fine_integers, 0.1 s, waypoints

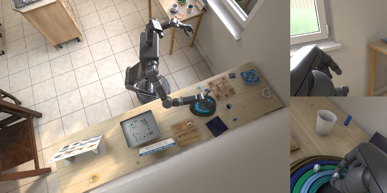R 591 -437 42, 20 17 -96, 80 -59 7, 0, tips 15 37 124, 16 59 125, 6 45 62, -10 43 56, -22 42 51. L 421 330 176, 49 -49 -72, -87 -28 -40, 13, tips 15 -27 125, 15 -67 126, 7 -43 74, -10 -41 66, -21 -39 59. Base. Camera 69 -890 1588, -8 33 -94, 100 3 -7
59100,-43749,4167,-27187,-13913,-4060,0,1538,3708,12448,1571,5897,12532,649,4489,6244,-1006,4303,5588,-2181,4175,5073,42147,33022,17567,21829,-18491,11469,1310,1522,-2709,12482,1511,-6690,12551,652,-4349,7438,-972,-4077,6627,-2123,-3872,5945,0,0,0

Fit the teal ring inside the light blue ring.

59128,-43752,4069,-27163,-13943,-4066,0,1553,3638,12437,1575,5977,12522,644,4488,6232,-1019,4329,5579,-2140,4176,5064,42169,33047,17553,21774,-18538,11435,1278,1519,-2671,12481,1509,-6708,12548,646,-4359,7459,-976,-4073,6576,-2054,-3885,5873,30,3,0
